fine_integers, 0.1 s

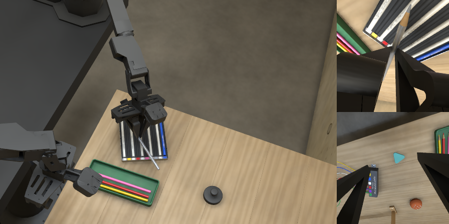R 337 -271 192, -2 -3 -100, 3 100 -3, 66. L 439 28 64, 21 -32 -92, 63 77 -12, 6. Camera 640 -673 1212, -11 57 -81, 94 33 11
33698,-27114,19242,-429,-31211,413,6600,43852,2839,6435,9160,26573,-3388,642

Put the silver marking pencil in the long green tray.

33694,-27109,19237,-424,-31201,430,6600,43131,-1009,6354,6186,27349,-3407,143
